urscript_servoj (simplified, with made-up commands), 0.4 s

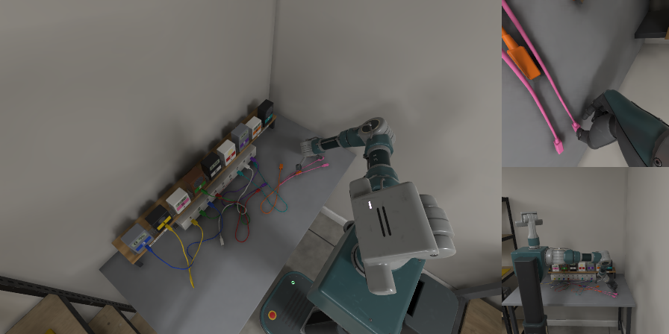R joints 71 70 -119 79 44 -58 42, 376 -595 19, -56 -51 -65, 83 -37 -42, 9, tips 14 29 125, 15 63 125, 6 44 74, -10 40 66, -21 39 59. Torso joints 812. Base. Camera 174 254 1119, 34 -43 -83, -79 -62 0
servoj([1.2330, 1.2257, -2.0828, 1.3765, 0.7655, -1.0037, 0.7399])
rq_move(231)
set_thumb([0.014, 0.029, 0.125])
set_index([0.015, 0.063, 0.125])
set_middle([0.006, 0.044, 0.074])
set_ring([-0.010, 0.040, 0.066])
set_little([-0.021, 0.039, 0.059])
set_torso([0.812])
set_base([0.000, 0.000, 0.0000])

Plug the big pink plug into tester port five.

servoj([1.2115, 1.2569, -2.0818, 1.4364, 0.6634, -1.0013, 0.8557])
set_thumb([0.015, 0.030, 0.124])
set_middle([0.006, 0.044, 0.075])
set_ring([-0.009, 0.040, 0.066])
set_little([-0.021, 0.039, 0.060])
set_base([0.000, 0.000, 0.0001])
